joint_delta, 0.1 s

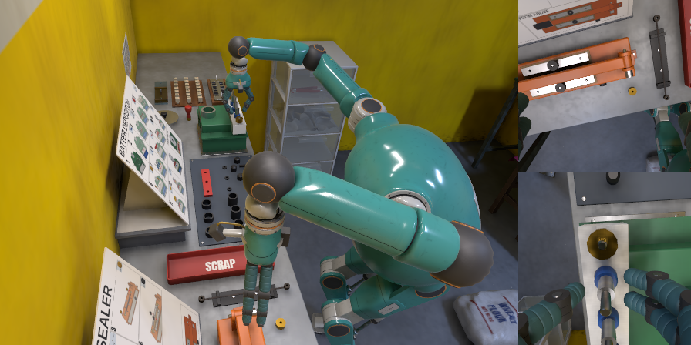R joints 117 87 -74 88 104 -101 13, 530 -376 159, -1 -1 -100, 96 28 -2, 34, tips 0 -26 146, 12 25 147, -12 25 147. L joints 40 132 1 86 -50 104 -81, 394 464 301, 0 0 -100, 0 -100 0, 126, tips 0 75 145, 12 -74 147, -12 -74 147. Torso joints 377. Base. Camera 397 858 862, 2 -78 -63, -99 -8 7

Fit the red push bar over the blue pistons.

R525467513483503469525501t500500500i500500500m500501500 L499500500499500500500500 B500500500
